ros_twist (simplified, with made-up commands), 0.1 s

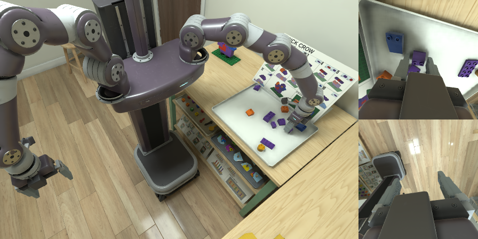R 239 -499 236, 0 0 -100, 0 -100 0, 94. L 478 497 31, -1 0 -100, 7 -100 0, 43. Base. Camera 654 -273 866, -51 32 -80, 55 83 -2

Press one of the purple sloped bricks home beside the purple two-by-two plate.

right_twist: {linear: {x: 0.000, y: 0.000, z: 0.000}, angular: {x: 0.00, y: 0.00, z: 0.00}}
right_gripper: {position: 0.094}
left_twist: {linear: {x: -0.003, y: 0.003, z: -0.037}, angular: {x: 0.00, y: 0.00, z: 0.00}}
left_gripper: {position: 0.043}
cmd_vel: {linear: {x: 0.000, y: 0.000}, angular: {z: 0.00}}
